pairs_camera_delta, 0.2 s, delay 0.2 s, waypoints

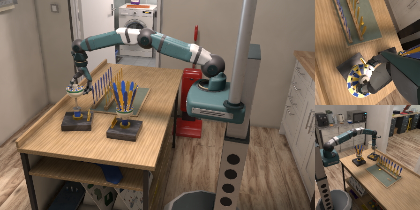R -433 -88 1640, -57 80 18, 76 43 49, 63, tips 16 10 124, 24 87 125, 6 88 126. Base. Camera 882, 3 -89 -45

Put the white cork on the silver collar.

position x=+0 y=+8 z=+4 rotation rx=-0.3 ry=-0.6 rz=-0.4 grip=-15 thumb thumb_x=+1 thumb_y=+19 thumb_z=-2 index index_x=-1 index_y=-11 index_z=+0 middle middle_x=+0 middle_y=-12 middle_z=-2 | base forward=+0 left=+0 turn_left=+0.0
